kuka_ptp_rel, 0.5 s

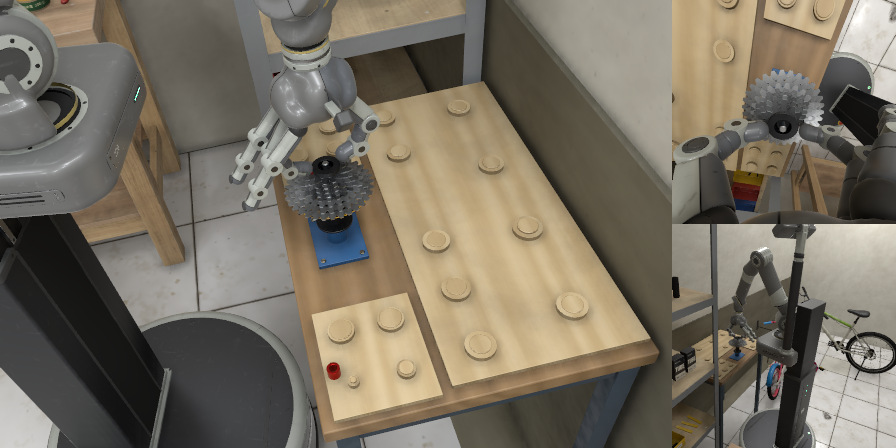R joints -42 22 -42 135 18 36 125, 426 18 962, 0 0 -100, -92 -39 0, 37, tips 0 -31 158, 30 121 160, 0 29 160, -30 122 160. Torso joints 821. Base. Camera 507 -669 1567, -8 68 -73, 99 0 -11

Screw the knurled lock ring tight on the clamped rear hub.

PTP_REL {A1 14.38, A2 -3.01, A3 15.58, A4 -0.02, A5 -10.34, A6 -2.74, A7 -51.51}
GRIP(36.9)
SET_index({index_x 0.0, index_y 0.5, index_z -1.0})
SET_ring({ring_x 0.0, ring_y 1.1, ring_z -1.4})
